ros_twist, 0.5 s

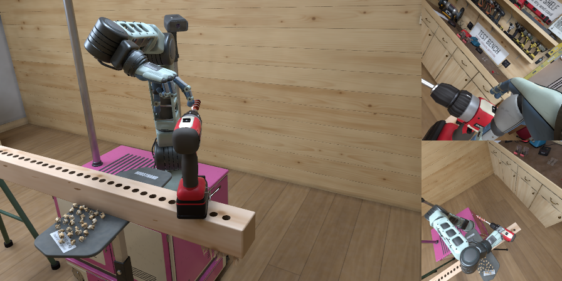R 605 -484 1202, 25 6 -97, 94 24 26, 78, tips 12 -6 105, 20 85 105, 6 84 105, -8 34 56, -18 33 50. Camera 1095 -1138 1446, -47 79 -39, 87 50 -4

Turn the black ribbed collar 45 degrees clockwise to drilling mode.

twist: {linear: {x: 0.016, y: 0.085, z: -0.049}, angular: {x: -0.38, y: 0.01, z: 0.32}}
gripper: {position: 0.064}
thumb: {thumb_x: 0.000, thumb_y: 0.021, thumb_z: 0.003}
index: {index_x: 0.000, index_y: -0.013, index_z: 0.002}
middle: {middle_x: 0.000, middle_y: -0.014, middle_z: 0.000}
ring: {ring_x: 0.000, ring_y: 0.000, ring_z: 0.000}
little: {little_x: 0.000, little_y: 0.000, little_z: 0.000}
